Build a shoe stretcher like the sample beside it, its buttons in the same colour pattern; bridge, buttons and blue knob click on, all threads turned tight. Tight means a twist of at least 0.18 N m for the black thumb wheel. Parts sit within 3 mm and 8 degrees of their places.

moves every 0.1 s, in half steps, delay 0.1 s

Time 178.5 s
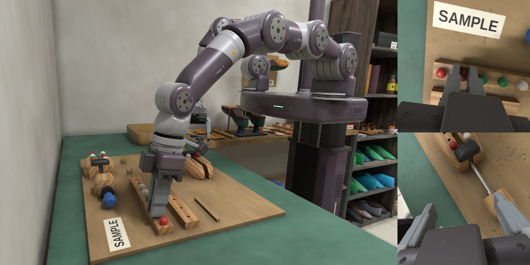C511 R497556490503577436400500495094e522447531 L479569372485599493457500590014e536472408

L501496501
L501488501
L504474507500496500500
L511454540501478499500
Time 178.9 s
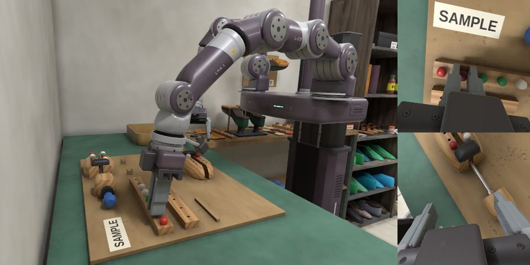C511 R497556490503577436400500495094e522447531 L479567372485599492457500590014e536471408

L519442575503456497500
L524452603504440496500
L527470620507432496500
L527484623504430496500
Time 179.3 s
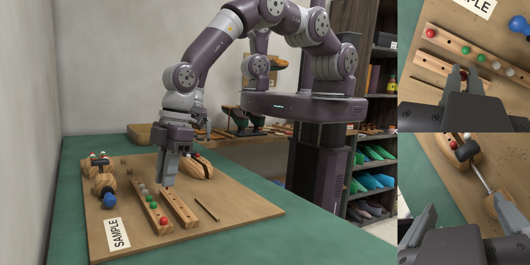C511 R497556490503577436400500495094e522447531 L482558385488599490434500575014e536456416

L527488623503430497500
L530490623503430497500
L530488623503430497500
L529488624500428497500
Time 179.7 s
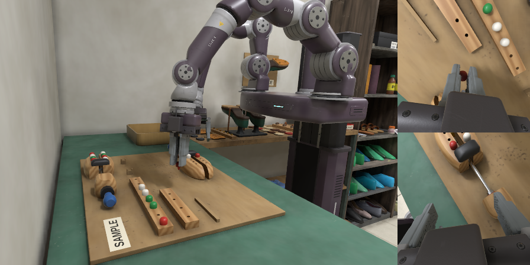C511 R497556490503577436400500495094e521448531 L488555414497599487404500527014e536447431

L529488624497428497500
L529492619496432499500
L527494609496438501500
L521504581497454500500
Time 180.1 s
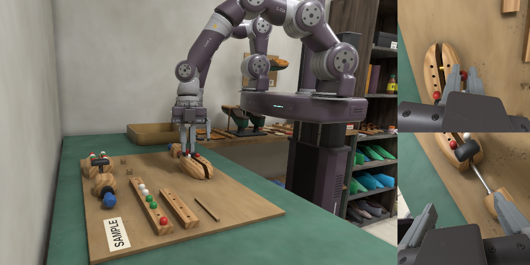C511 R497556490503577436400500495094e521447531 L494553439505599484403501477014e536443448

L513510549500472500500
L506508520
L503502506500496500500
L503500500
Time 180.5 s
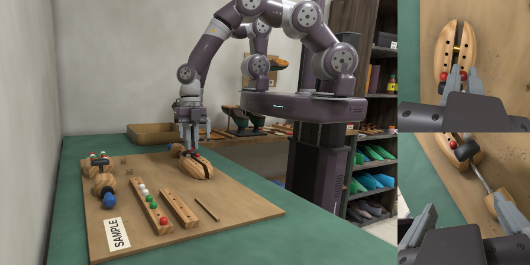C511 R497556490503577436400500495094e521448531 L496555448507598484408500460014e536444455

hold
L503498500
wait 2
L503498497
hold
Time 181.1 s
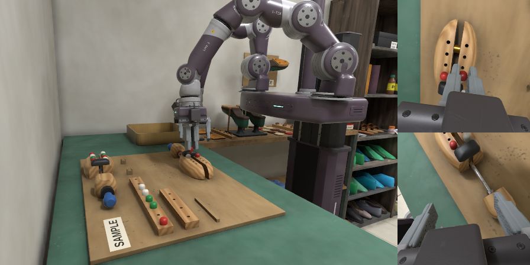C511 R497556490503577436400500495094e521448531 L496555449508598484408501460014e535444455

hold
hold
L503512500
L504524499
L504526499
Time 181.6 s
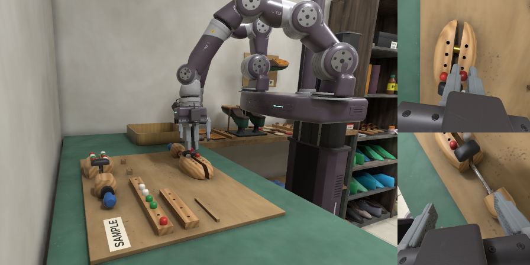C511 R497556490503577436400500495094e521448531 L496555448507598484408500460014e535444455

L503518500
L503516500
L503516500
L503516500
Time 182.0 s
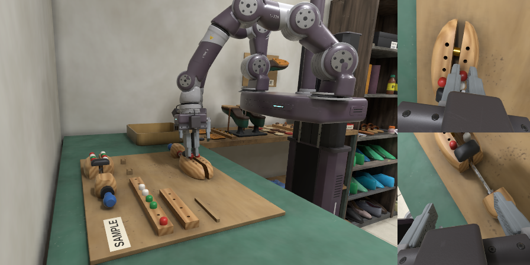C511 R497556490503577436400500495094e521448531 L496561448508598484408501460014e533448455

L501518499
L503520500
L503526500
L503524500
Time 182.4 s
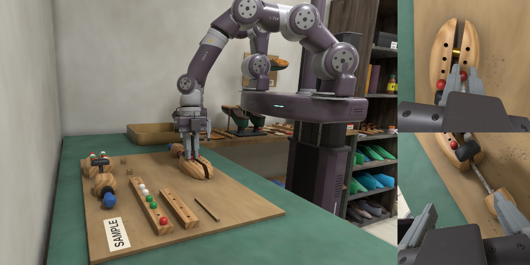C511 R497556491503577436400500495094e521448531 L496563448507598484408500460014e533449455

hold
L503512500
L504504499
L503498500
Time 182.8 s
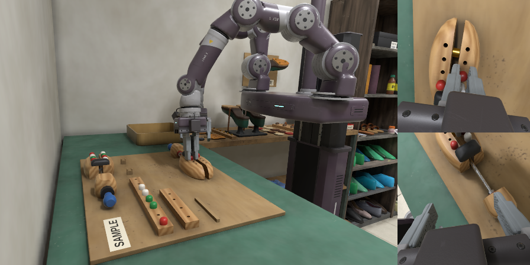C511 R497556490503577436400500495094e521448531 L496563448507598484408500460015e532450455

L503492500
L503490500
hold
hold
